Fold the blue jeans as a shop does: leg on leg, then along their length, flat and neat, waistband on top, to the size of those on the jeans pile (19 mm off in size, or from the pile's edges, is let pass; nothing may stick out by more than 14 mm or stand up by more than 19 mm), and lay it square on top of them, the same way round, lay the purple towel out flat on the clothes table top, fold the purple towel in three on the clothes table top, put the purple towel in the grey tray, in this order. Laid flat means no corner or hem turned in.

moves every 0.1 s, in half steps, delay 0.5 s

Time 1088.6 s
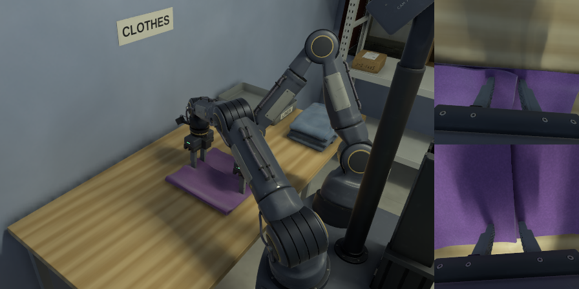C534 R534708500498600498562503578040e579586513 L492708534498600498562503578040e518621467

R497500495 L499500494500500500497
R497502495 L497500495
R497502495500500500497 L497500495500500500497
R497500495499500503500 L496500493498500501500
R497502495499502503497 L497500495498500501497
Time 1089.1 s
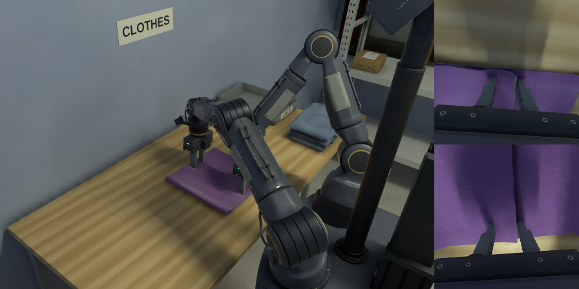C534 R533708500498600498562503578038e579586512 L491708534498600498562503578034e517620466

R497502495 L497500495
R497500495498500501497 L497500495501500502497
R496500493 L496500493499500503500
R496502493498500501497 L497500495498500501497
L496502493498500501500
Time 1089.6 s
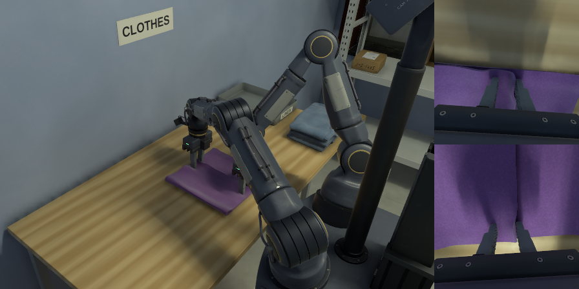C534 R532708499497600497562504578028e579586512 L491708532498600497562504578025e517620466

R497500495498500501497 L496500493498500501497
R496500493 L496500493
R497502495499500503497 L497500495498500501497
L498500496
R500500500500500500497 L499502498500500500497
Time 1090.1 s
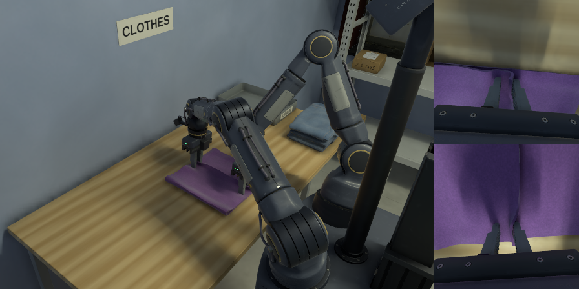C534 R532708498497600496563505578022e579586512 L490708532497600496562505578019e517620466

L499500498
R501502497500500500497 L498500496501500502497
hold
R501502497502500499497
hold
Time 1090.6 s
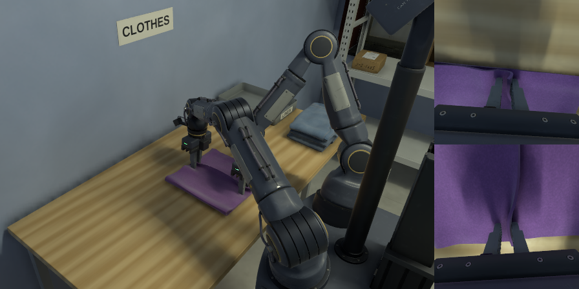C534 R531708497496600495562507578014e579586513 L489708531497600494562506578012e517620466

R499502498500500500500
hold
hold
R499500498 L501500497
R499498498501500502500 L501498497498500501500
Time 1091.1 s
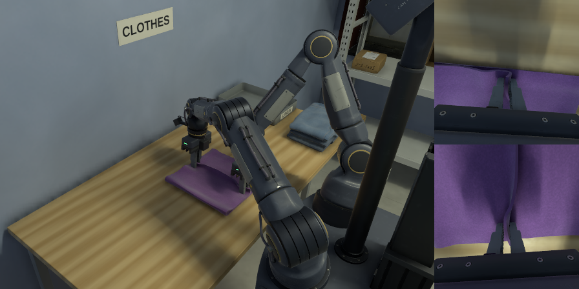C534 R531708497496600495562506578010e579586513 L489708531496600495562506578009e517619466

R501496497 L501496497
R501496497500500500497 L501496497500500500497
R501494497500500500500 L498492496
R499492498 L498490496
R498486496 L497486495
R497484495 L500484496
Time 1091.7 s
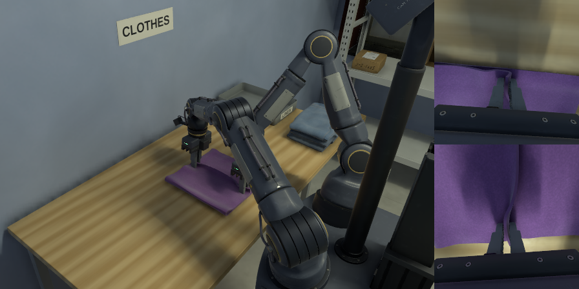C534 R531707497496600495562507578009e579586513 L489707531496600495562507578009e517620466

R496482493 L499482494
R496482493 L496482493
R496482493 L496482493
R499488494 L499486494
R500492496
